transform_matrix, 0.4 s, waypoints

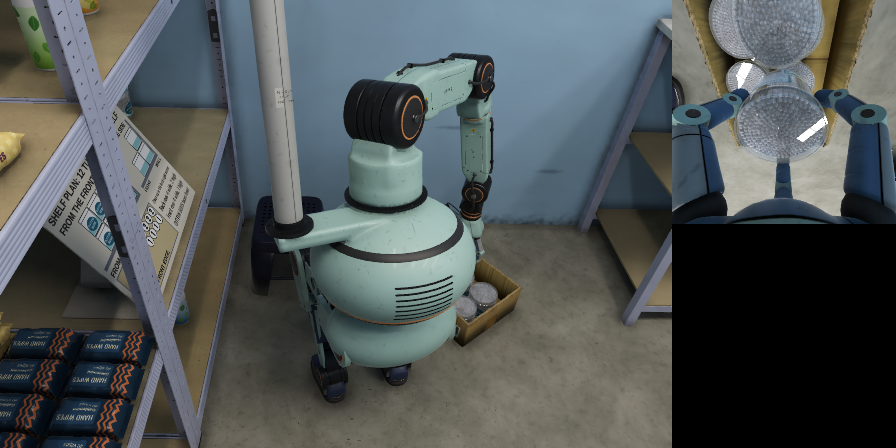R 187 -388 207, 0 -1 -100, -17 -99 1, 80, tips 0 -51 147, 41 22 146, -40 22 146. Base. Camera -855 369 1393, 71 -24 -66, -30 -95 2
matrix: 0.986 -0.168 0.003 0.187 -0.168 -0.986 -0.011 -0.388 0.005 0.010 -1.000 0.207; gripper: 0.080; thumb: 0.000 -0.051 0.147; index: 0.041 0.022 0.146; middle: -0.040 0.022 0.146
base: 0.000 0.000 0.000

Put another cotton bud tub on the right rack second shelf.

matrix: 0.986 -0.167 0.000 0.185 -0.167 -0.986 -0.007 -0.387 0.001 0.007 -1.000 0.282; gripper: 0.065; thumb: 0.000 -0.041 0.146; index: 0.023 0.015 0.143; middle: -0.023 0.014 0.143
